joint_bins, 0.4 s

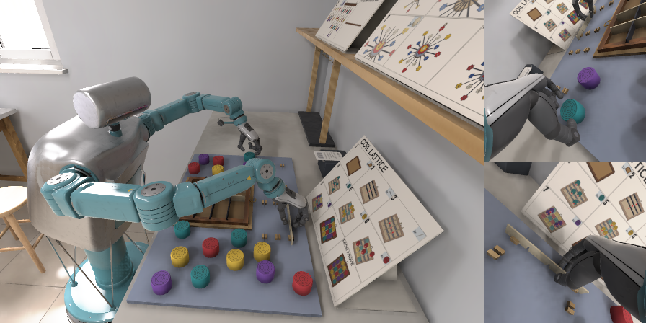R joints 122 18 -95 57 74 -64 42, 788 -139 34, 1 0 -100, 100 3 1, 16, tips 15 32 125, 22 62 126, 4 63 125. L joints 124 62 -90 104 88 -63 17, 627 264 49, 0 0 -100, -88 47 0, 33, tips 15 -14 109, 15 -80 110, 6 -43 75. Torso joints 71. Base. Camera 690 -771 616, -8 86 -51, 100 10 1

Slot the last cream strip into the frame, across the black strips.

128 128 128 128 128 128 128 22 128 132 128 128 125 128 128 126 128 128 128 128 128 128 128 128 87 128 128 128 128 128 128 128 128 128 128 128 128 128
